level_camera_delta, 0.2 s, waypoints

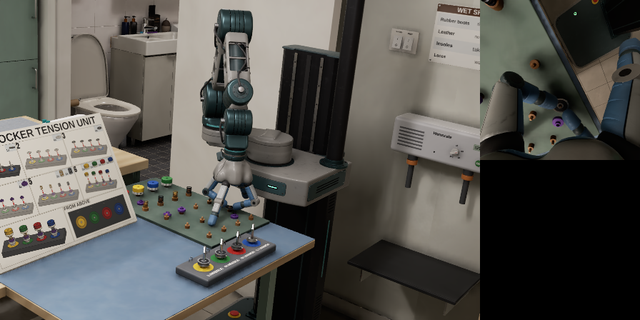R 32 716 1741, -1 100 -1, 93 0 -37, 17, tips 0 -18 127, 123 0 139, 0 18 127, -123 0 139. Base. Camera 722, 3 31 95, 100 -9 0

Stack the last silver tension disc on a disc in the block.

R500501500500500500485t500502499i494500505m500497499r507500505 B500500500
